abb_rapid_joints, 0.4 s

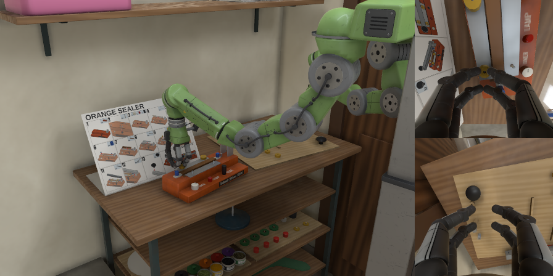R joints 25 -28 90 54 113 156 23, 421 -359 135, 0 0 -100, 43 90 0, 28, tips 18 -22 146, 18 22 146, -18 22 147, -18 -22 147. L joints 13 27 20 68 116 153 92, 585 309 89, 0 0 -100, -98 20 0, 9, tips 19 12 145, 18 -13 146, -18 -8 144, -18 7 143. Torso joints 698. Base. Camera -375 1157 716, 64 -67 -38, -72 -69 -1
T_ROB_R: MoveAbsJ [25.4,-28.2,89.9,53.8,113.4,155.7,23.2], vmax, fine, tool0;
T_ROB_R: g_MoveTo 28.0;
T_ROB_R: Set_thumb [18.4,-21.7,146.3];
T_ROB_R: Set_index [18.4,22.3,146.4];
T_ROB_R: Set_middle [-18.4,22.0,146.8];
T_ROB_R: Set_ring [-18.4,-22.0,146.6];
T_ROB_L: MoveAbsJ [12.6,27.0,19.8,68.2,115.9,153.1,91.5], vmax, fine, tool0;
T_ROB_L: g_MoveTo 9.3;
T_ROB_L: Set_thumb [18.8,12.4,144.9];
T_ROB_L: Set_index [18.4,-12.9,145.6];
T_ROB_L: Set_middle [-18.4,-7.9,144.1];
T_ROB_L: Set_ring [-18.4,6.7,143.4];
Set_torso [697.5];
Set_base [0.0,0.0,0.0];

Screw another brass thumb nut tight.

T_ROB_R: MoveAbsJ [25.4,-28.2,90.0,53.7,113.3,155.8,23.2], vmax, fine, tool0;
T_ROB_R: Set_thumb [18.4,-22.0,146.2];
T_ROB_R: Set_index [18.4,22.4,146.1];
T_ROB_R: Set_middle [-18.4,22.7,147.0];
T_ROB_R: Set_ring [-18.4,-22.0,146.7];
T_ROB_L: MoveAbsJ [11.3,25.3,26.7,60.1,120.7,146.7,41.3], vmax, fine, tool0;
T_ROB_L: g_MoveTo 0.0;
T_ROB_L: Set_thumb [18.9,6.4,143.0];
T_ROB_L: Set_index [18.4,-1.8,141.6];
T_ROB_L: Set_middle [-18.4,-2.8,142.0];
T_ROB_L: Set_ring [-18.4,2.6,141.4];
